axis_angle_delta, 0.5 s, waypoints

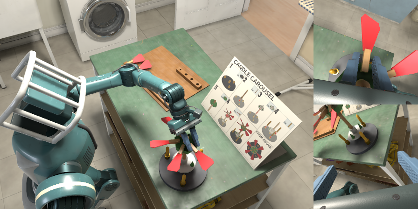R 318 -363 215, 57 65 -50, 58 -75 -31, 110. L 508 -129 247, 20 -61 -77, -95 -31 0, 24. Base. Camera 224 -644 1180, 17 61 -77, 96 -27 0

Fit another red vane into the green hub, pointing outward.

right position: 0.0 0.0 0.0
left position: -1.4 6.4 4.8; rotation: -0.02 -0.01 1.00 4.1; gripper: 3.2
